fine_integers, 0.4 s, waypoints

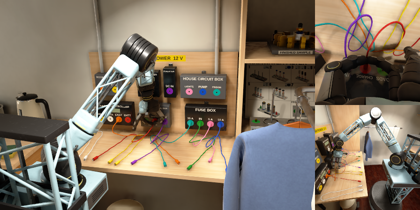R 762 -90 99, 24 -2 -97, -18 98 -6, 0, tips 0 -14 159, 30 106 170, 0 7 161, -30 107 170. Base. Camera -754 -720 836, 87 34 -35, 35 -94 -5
76245,-8984,9936,-2665,28916,-628,0,0,-1391,15865,3034,10610,17038,0,710,16077,-3034,10653,17038,0,0,0

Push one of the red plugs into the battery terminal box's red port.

77279,-8737,10043,-2819,28887,-737,0,0,-957,15639,3034,11410,16487,0,-62,15686,-3034,11412,16484,12,0,3
